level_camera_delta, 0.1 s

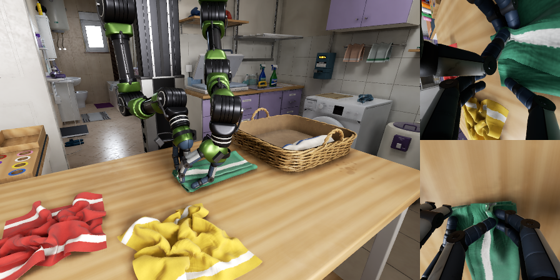R -84 352 627, 1 100 -2, -50 2 87, 0, tips 0 2 140, 12 16 148, -12 16 148. L -67 340 557, -70 70 -15, 67 71 23, 32, tips 0 34 145, 12 -15 147, -12 -14 147. Base. Camera 1263, 0 36 93, 100 0 0

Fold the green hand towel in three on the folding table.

R498501501500500500500t500507496i500495499m500496499 L500501500500500500503t500502500i500500500m500500500 B500500500
